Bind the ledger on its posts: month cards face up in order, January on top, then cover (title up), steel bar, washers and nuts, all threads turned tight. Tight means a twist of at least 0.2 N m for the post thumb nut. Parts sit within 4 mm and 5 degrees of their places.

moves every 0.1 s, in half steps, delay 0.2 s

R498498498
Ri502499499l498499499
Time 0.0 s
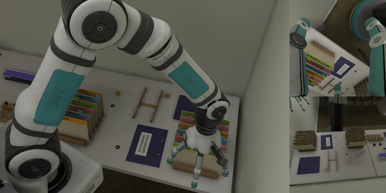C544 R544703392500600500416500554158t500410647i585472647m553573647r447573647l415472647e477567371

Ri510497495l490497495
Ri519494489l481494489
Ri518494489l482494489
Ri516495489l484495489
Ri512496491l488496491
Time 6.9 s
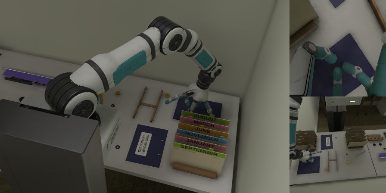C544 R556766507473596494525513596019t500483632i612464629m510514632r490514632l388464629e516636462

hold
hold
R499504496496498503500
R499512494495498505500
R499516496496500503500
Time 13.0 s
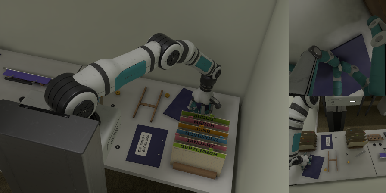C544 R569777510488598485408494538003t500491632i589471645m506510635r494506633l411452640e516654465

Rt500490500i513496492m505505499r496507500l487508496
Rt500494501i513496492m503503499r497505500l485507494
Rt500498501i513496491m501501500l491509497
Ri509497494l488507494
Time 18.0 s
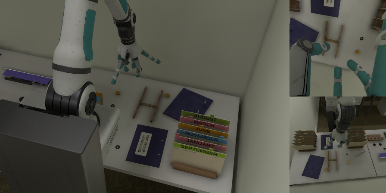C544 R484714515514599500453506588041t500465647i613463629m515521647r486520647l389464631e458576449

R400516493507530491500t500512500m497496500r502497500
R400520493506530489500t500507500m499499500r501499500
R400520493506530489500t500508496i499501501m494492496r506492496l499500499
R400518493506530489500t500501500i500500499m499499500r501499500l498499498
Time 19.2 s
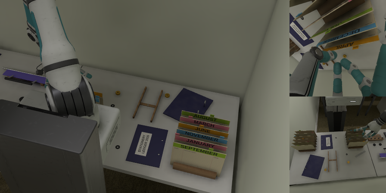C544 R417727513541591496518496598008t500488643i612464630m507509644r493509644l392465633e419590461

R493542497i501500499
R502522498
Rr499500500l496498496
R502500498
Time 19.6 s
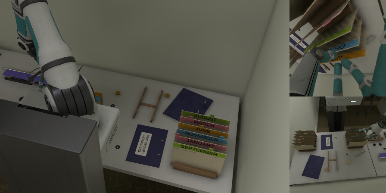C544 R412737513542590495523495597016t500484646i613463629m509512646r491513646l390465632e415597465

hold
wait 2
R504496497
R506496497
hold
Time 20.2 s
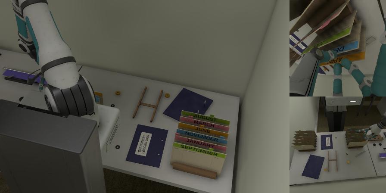C544 R412738513542591495523495597016t500484646i613463629m509512646r490513646l389464631e415597466

hold
hold
R502508498
R502518498
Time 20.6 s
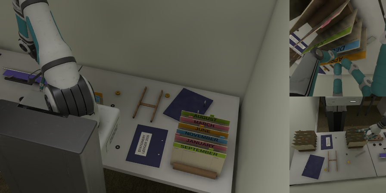C544 R412738513542591495523495597016t500484646i613463629m509512646r490513646l389464631e415597465

R502528498
R502532498
R504526497
R504516499
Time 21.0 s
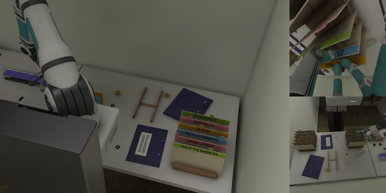C544 R412744513542591495523495597016t500484646i613463629m509512646r490513646l389464631e414601468

R502508498
hold
hold
Rt500501500m499499500r501499500
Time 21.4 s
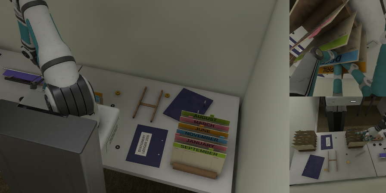C544 R412746513542591495523495597016t500484646i613463629m509512646r490513646l389464631e413603469

R502498498500502500500t500505500m497497500r503496500
Rm497496500
R502498498500500500500t500505500m497496500r503496500
Rt500505500m497496500r503496500
Rt500505500m497496500r504496500
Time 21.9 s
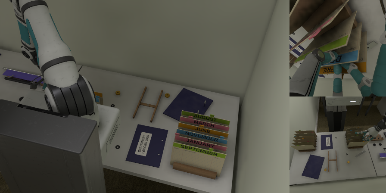C544 R412746513542591494524495597009t500488646i613463629m507510647r492510647l389464631e413603469

Rt500505500m496495501r505495501
Rt500501499m495495501r505495501l499500499
Rt500512492i497501503m491490491r509490491l500501500
R502498498t500524481i495502505m485480480r515480480l503501502
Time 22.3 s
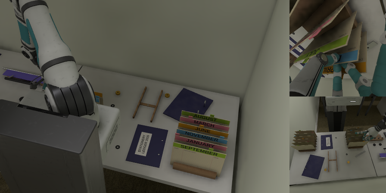C544 R412746513542591495523495597003t500492647i613463629m507507649r493508649l389464630e413603469

Rt500531473i494502505m480476471r520476471l505502504
Rt500529475i494502505m481476474r519476474l506502504
R502496498i494502505m481475475r519475475l504501503
R502486498t500528477i494502505l502500501
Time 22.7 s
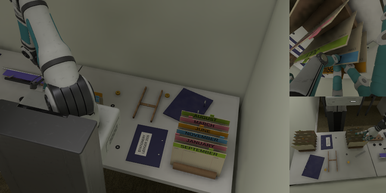C544 R412746513542591495523495597000t500495644i608465634m505506647r495506647l396466637e413603469

R502470498i494502504
R506442497i494502504l499500499
R509418495i494502504
R513404494i493502504
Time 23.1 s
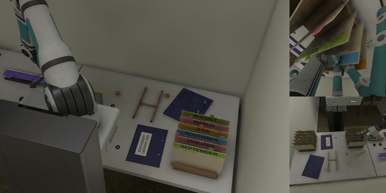C544 R413742513542591495523495597000t500495644i601467639m505506647r495506647l403468642e415598466

R517398493
R521394493
R523396492498500498500i497501501
R540408496493494497500i497501501
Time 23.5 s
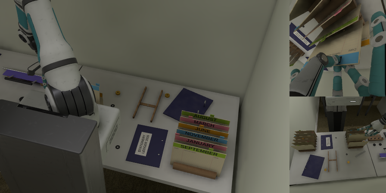C544 R416721512542591495523495597000t500495644i594470643m506506647r495506647l405469643e423584455

R559430499487488494500
R573470503478484491500i498501501
R582510508474480488500
R585532511472478488500
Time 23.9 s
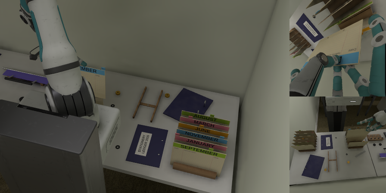C544 R426703511544589491517501599000t500495644i590471644m506506647r495506647l405469643e430578450

R583538512474476488500
R584538509474476488500
R584538507474478488500
R582538508474478488500
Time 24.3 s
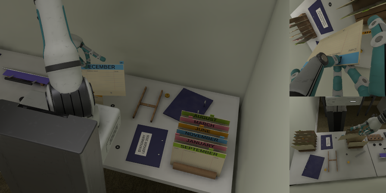C544 R444710514554582482501521598000t500495644i589471645m506506647r495506647l405469643e433585460

R582538508474476488500
R582538508474476490500
R582540510474476490500
R582540508474476488500
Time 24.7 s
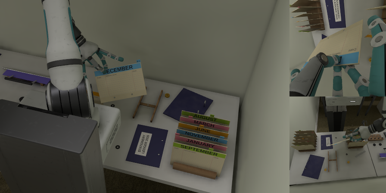C544 R463719516564573475487542590000t500495644i589471645m506506647r495506647l405469643e437594471

R582538508474476488500
R582538508474476488500
R582538508474476488500
R582538508474476490500
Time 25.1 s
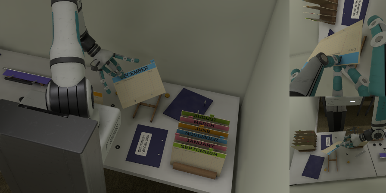C544 R481727518574562474476561576000t500495644i589471645m506506647r495506647l405469643e442605480

R582538508474476490500
R584538507474476488500
R582540508474476488500
R582540510474476490500
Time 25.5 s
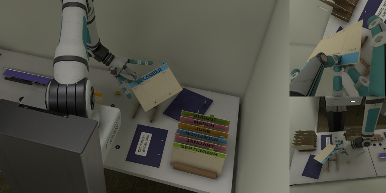C544 R500736520583550476470577556000t500495644i589471645m506506647r495506647l405469643e450617487

R582538508474476490500
R584538507474476488500
R582540508476476487500
R580542506476476489500
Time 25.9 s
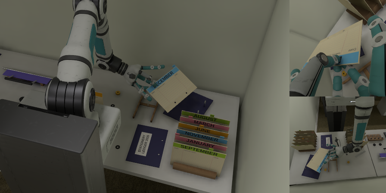C544 R518745523590539481468589533000t500495644i589471645m506506647r495506647l405469643e459630491

R575544503478478491500
R560548495487486494500
R539548488495494497500m480476475r519474474
R521536489
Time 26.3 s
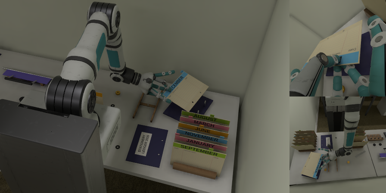C544 R535754524595530490471595511000t500495644i589471645m506506647r495506647l405469643e469643492

R513520490
R505508495
hold
hold
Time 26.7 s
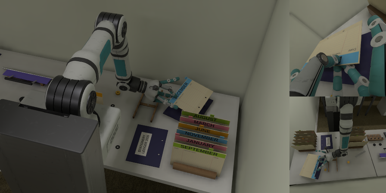C544 R540762522595529491472596510000t500495644i589471645m505506647r495506647l405469643e471649492

hold
hold
R500504498500500498500
R498510498497502496500
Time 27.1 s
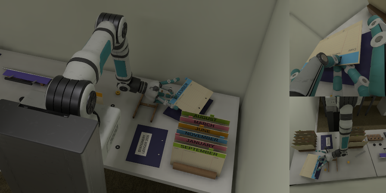C544 R540762522595529491472596510000t500495644i589471645m505506647r495506647l405469643e471648492

R498514498
R500518500
R502518500
R502518498
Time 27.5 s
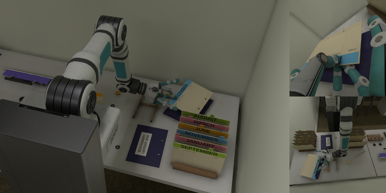C544 R539764522596527490474596509000t500495644i589471645m505506647r495506647l405469643e470653492

R501524496
R502530498502500502500
R503522495507500509500
R505508495511498517500
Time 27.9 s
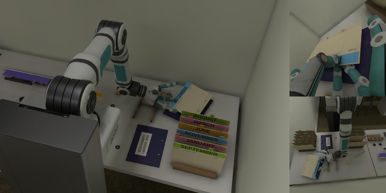C544 R540770522596527490474596509000t500495644i589471645m505506647r495506647l405469643e471659492

R505500495510498515500
R503498495507500509500
R502498498503500506500
hold
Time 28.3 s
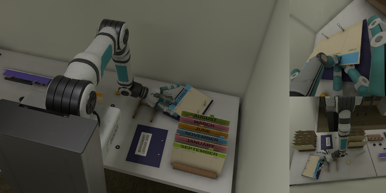C544 R540772522593537493465592516000t500495644i589471645m505506647r495506647l405469643e473654492

hold
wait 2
R502500498t500521484m484481483r516480481l496499498
R502502498t500508495m494493495r506493495l499500499
Rt500499500m500501500r499500500l501500500
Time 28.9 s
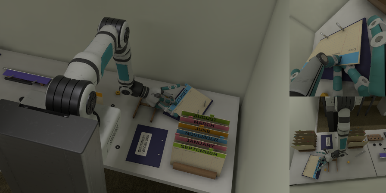C544 R540772522592538493463592516000t500495644i589471645m505506647r495506647l405469643e473653491

Rl501500501
R500498498m500500499r500500499
R498498500t500499499m500500499r500500499
R494498503t500497500i504499498m502502499r499502499l498499499
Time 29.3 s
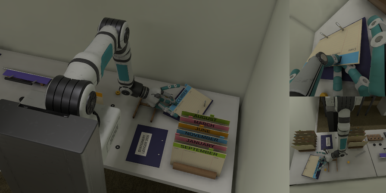C544 R540773522592538493463592516003t500493645i589471645m507509648r493509648l404469643e473653492

R487498506t500491501i511496494m503504499r497504499l493498495
R474494514t500491501i515495491l492497494
R463484520500502500500t500494502i515495490l489496491
R457452523504504501500t500498501i512496491
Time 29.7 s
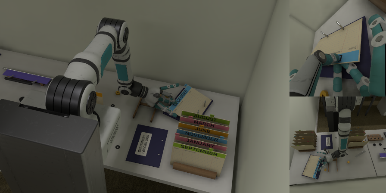C544 R538772523592538493463592516011t500488645i596469642m509511647r492511647l401468641e470653492

R460426514509506503500i509497493r500501500
R479428485515514506500i506498495
R502444457522522509500
R516454445526526510500
